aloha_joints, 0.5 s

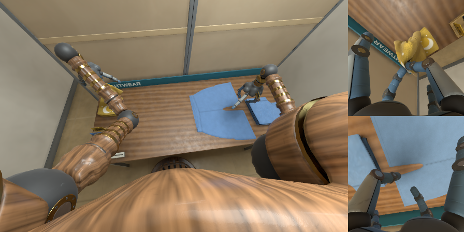R joints 88 53 -83 90 53 -96 -33, 547 -658 188, 0 0 -100, 87 49 0, 45, tips 0 -33 179, 146 0 157, 0 32 179, -146 0 158. L joints -14 40 41 99 -22 -116 -38, 747 397 345, 25 -1 -97, -97 5 -25, 0, tips 0 12 174, 116 0 177, 3 -7 173, -116 0 177. Torso joints 545. Base. Camera 99 -13 969, 44 -7 -89, -16 -99 0
[-0.249, 0.704, 0.722, 1.728, -0.377, -2.017, -0.661, 0.00, 0.000, 0.012, 0.174, 0.116, 0.000, 0.177, 0.003, -0.007, 0.173, -0.116, 0.000, 0.177, 1.541, 0.925, -1.441, 1.564, 0.916, -1.668, -0.572, 0.23, 0.000, -0.033, 0.179, 0.146, 0.000, 0.157, 0.000, 0.032, 0.179, -0.146, 0.000, 0.158, 0.545, 0.000, 0.000, 0.000]

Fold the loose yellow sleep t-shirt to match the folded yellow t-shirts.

[-0.322, 0.707, 0.789, 1.765, -0.426, -2.018, -0.676, 0.00, 0.000, -0.006, 0.161, 0.116, 0.000, 0.177, 0.000, 0.019, 0.151, -0.116, 0.000, 0.177, 1.540, 0.925, -1.441, 1.564, 0.916, -1.669, -0.571, 0.24, 0.000, -0.033, 0.179, 0.146, 0.000, 0.157, 0.000, 0.033, 0.179, -0.145, 0.000, 0.158, 0.546, 0.000, 0.000, 0.000]
